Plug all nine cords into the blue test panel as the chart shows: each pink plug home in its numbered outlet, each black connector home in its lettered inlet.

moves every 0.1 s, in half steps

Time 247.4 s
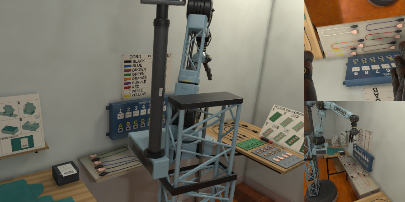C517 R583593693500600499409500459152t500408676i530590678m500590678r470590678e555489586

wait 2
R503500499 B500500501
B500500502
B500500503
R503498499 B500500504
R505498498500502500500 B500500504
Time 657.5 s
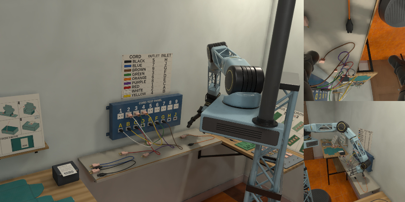C517 R592690711456580459557490419134t500420676i530622660m500577678r470625657e602546667

R500504500t500507500m500489500
R499506497t500506500m500489500
R499506497497500501500t500506500m500489500
R497506496t500507499m500489499
R498506499t500508499m500489500
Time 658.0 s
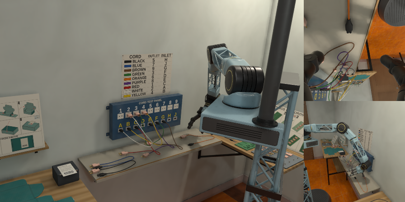C517 R592692710456579457558489419108t500429677i530622660m500560678r470625657e602548667

R498506499499498502500t500508499m500489500
R498506499t500508500m500488499
R498508499499498502500t500509500m500488493
R498506499t500510500m500488488
R499508497499500502500t500510500m500489485
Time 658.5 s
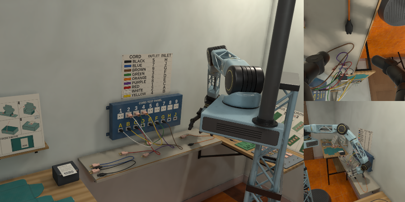C517 R592694710456578456559489420078t500441676i530622660m500542672r470625657e603551668

R498508499497500501500t500509500m500490488
R496508498497498501500t500509498m500490493
R496508498499498502500t500510492m500490497e508512502
R497508496499498502500t500511487m500494499
R499508497499498502500t500511484m500496500
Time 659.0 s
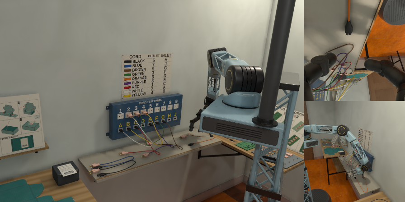C517 R591696710455577454560488421048t500456670i530622660m500527660r470625657e604554668

R498510499499498502500t500511488m500498500
R498510499497500501500t500510493
R498510499496500503500t500508498
R498510499t500506500
R498510499499498502500t500495503m500497499
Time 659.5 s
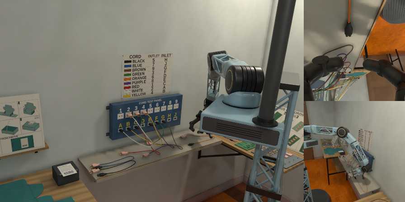C517 R590699709454575452561488422032t500470657i530622660m500525660r470625657e604559668

R497510496499498502500t500503501i500504496m500499500
R497510496496498503500t500503500m500500501
R498510499m500501501
R498510499499498502500m500501500
R496510498499498502500i500504496
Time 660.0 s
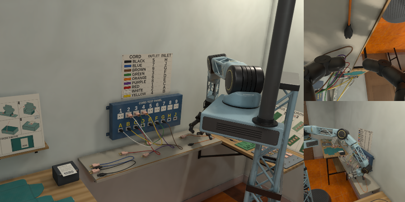C517 R590701709454573450563487424029t500472658i530622659m500525660r470625657e605564668

R496512498496498503500
R496512498
R499512497498498504500
R497510496498498504500
R497512496497498501500
